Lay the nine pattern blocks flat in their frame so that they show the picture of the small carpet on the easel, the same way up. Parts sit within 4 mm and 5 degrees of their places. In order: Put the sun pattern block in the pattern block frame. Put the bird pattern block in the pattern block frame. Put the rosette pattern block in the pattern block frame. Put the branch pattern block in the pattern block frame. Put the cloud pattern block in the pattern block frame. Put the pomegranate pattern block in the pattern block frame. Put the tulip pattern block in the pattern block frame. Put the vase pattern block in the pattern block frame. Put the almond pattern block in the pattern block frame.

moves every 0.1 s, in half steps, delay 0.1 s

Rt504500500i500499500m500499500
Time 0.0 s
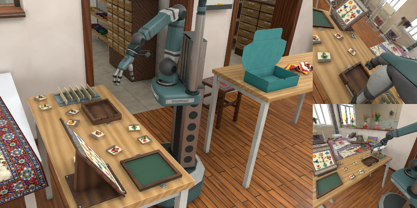C527 R465665639501600499432500427096t515488623i521606624m504606625e538586725

Rt514505501i501500500m500486501
Rt514515502i501486503m500485501
Rt510526504i502485504m499488502
Rt507527502i503485503m499486499
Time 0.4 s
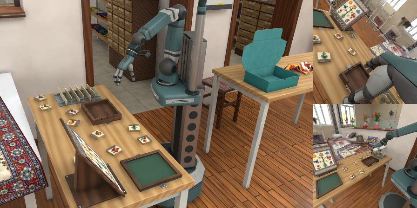C527 R465665639501600499432500427083t528497625i522598626m504593626e538586725

Rt506527499i501485501m499486498
Rt506527497i500485501m500486498
Rt506525495i499485500m501487497
Rt505522494i499486499m501487497
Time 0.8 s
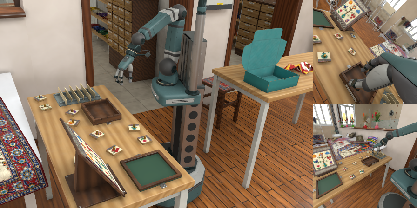C527 R465665639501600499432500427031t536531625i524579629m503577625e538586725

Rt504515494i499486498m501487495
Rt503510495i498486497m500488496
Rt503505496i498486496m500489496
Ri499486496m500490497
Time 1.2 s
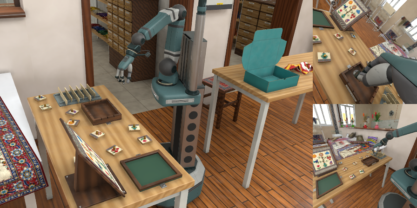C527 R465665639501600499432500427000t541551618i522560626m504561620e538586725

Rt502501499i499489496m501491497
R500496500t502501499i499493496m501491496
R500484500m501491496e500484500
R500468500t502500500i500497498m500491496e500466500
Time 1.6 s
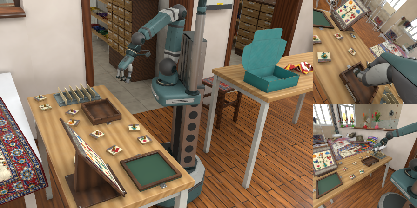C527 R465665639501600499432500427000t543552616i520547621m505549615e538587726

R500454500t502500500i500497497e500456500
R500446500t502500500e503458501
R500450500t502500499e503458501
R500454500t502500499e500458500
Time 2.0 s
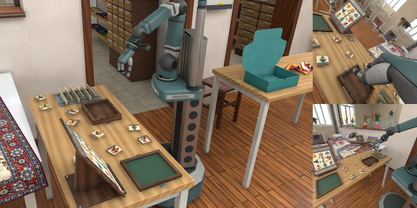C527 R464654639501600499432500427000t546553616i520543617m505541612e538579726

R500460500e500458500
R500460500t502500500e500458500
R501458502t502500500e500458500
R500458500e500458500
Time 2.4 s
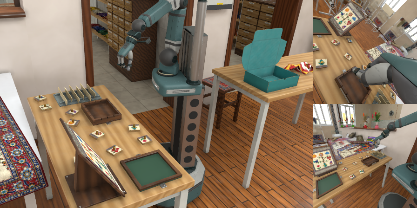C527 R465646639501600499432500427000t548552615i520543617m505541612e538570726

R500460500t502500499e500458500
R500466500e497456499
R500478500e497464497
hold
